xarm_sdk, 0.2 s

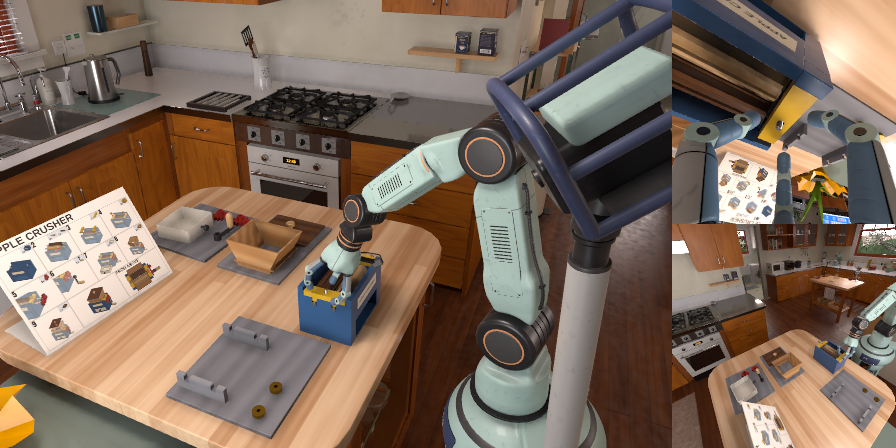R 399 -179 1074, 37 -5 -93, 25 97 4, 62, tips 0 -39 147, 33 20 147, -34 20 147. Base. Camera 194 823 1845, 15 -85 -50, -99 -17 -1
arm.set_servo_cartesian([399.1, -179.1, 1074.1, 177.3, 21.6, 164.6])
arm.set_gripper_position(370)
arm.move_thumb(0.0, -38.8, 146.7)
arm.move_index(33.3, 19.6, 147.2)
arm.move_middle(-34.2, 19.6, 147.0)
base.move(0.0, 0.0, 0.0)

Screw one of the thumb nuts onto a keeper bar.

arm.set_servo_cartesian([401.3, -174.5, 1094.1, 177.3, 21.6, 166.1])
arm.set_gripper_position(371)
arm.move_thumb(0.0, -38.7, 146.8)
arm.move_index(33.3, 19.8, 147.1)
arm.move_middle(-34.3, 19.8, 147.0)
